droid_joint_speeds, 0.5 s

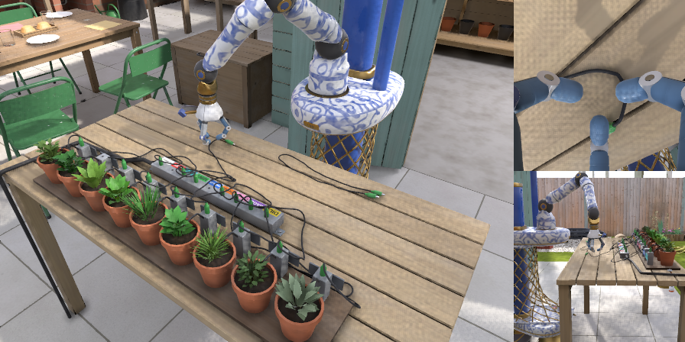R joints 3 50 -39 108 51 40 88, 437 -241 36, 2 0 -100, -95 -32 -2, 33, tips 0 -24 133, 21 12 132, -21 12 132. Torso joints 566. Base. Camera 1261 596 736, -64 -50 -58, -60 80 -1

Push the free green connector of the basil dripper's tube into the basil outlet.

[-0.01, -0.03, -0.02, 0.02, -0.02, 0.01, 0.01, 0.77, 0.000, 0.000, 0.000, 0.000, 0.000, 0.000, 0.000, 0.000, 0.000, 0.000, 0.000, 0.000, 0.000]
